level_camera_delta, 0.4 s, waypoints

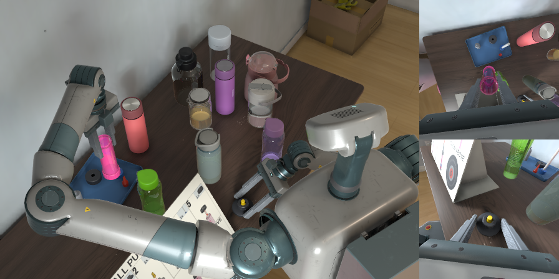R 69 1478 976, -68 70 -24, -33 0 94, 70. L -324 1156 964, -1 100 1, 56 -1 83, 44. Base. Camera 2245, -2 76 65, 100 3 0

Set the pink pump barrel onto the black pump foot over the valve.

R500501500500499500490 L593460506499543500490 B501500500
